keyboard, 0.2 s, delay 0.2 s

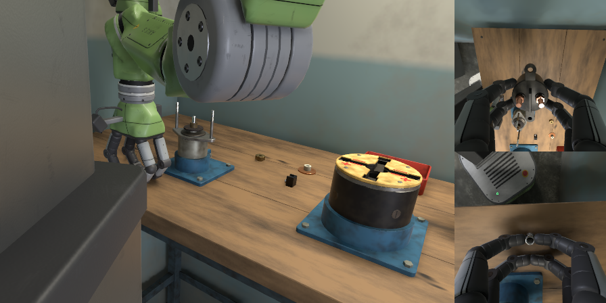R -143 275 579, 0 100 0, -82 0 57, 9, tips 18 -12 130, 18 13 130, -18 6 131, -18 -6 131. L -187 83 781, -1 100 0, 57 0 82, 43, tips 19 29 146, 18 -30 146, -18 -29 146, -18 29 146. Camera 274, 2 34 94, 100 -7 0

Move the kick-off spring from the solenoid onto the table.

R> r1 z8 thumb 0 -4 0 index 0 4 0 middle 0 5 0 ring 0 -5 0 L> x15 index 0 -1 0 middle 0 -1 1 ring 0 1 0
